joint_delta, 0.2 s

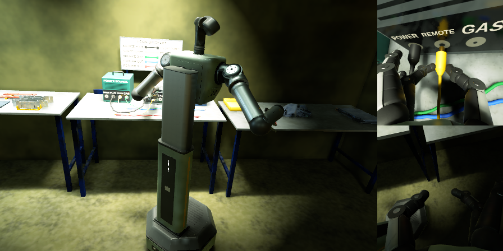R joints -51 45 38 132 -51 -8 139, 375 -343 1003, 60 41 -69, 57 -82 1, 43, tips 0 -31 144, 23 101 131, 0 30 146, -23 100 131. L joints -25 37 33 92 -18 -45 127, 407 741 915, 46 57 -69, 53 -79 -30, 16, tips 0 18 144, 23 -77 146, 0 -15 146, -23 -77 145. Torso joints 865. Base. Camera -1166 -852 1669, 74 54 -41, 61 -79 7

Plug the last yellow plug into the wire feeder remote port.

R500500500500500500500501t500500500i500502498m500500500r500503497 L506501500498495490503485t500488496i500500500m500519492r500500500 B500500500
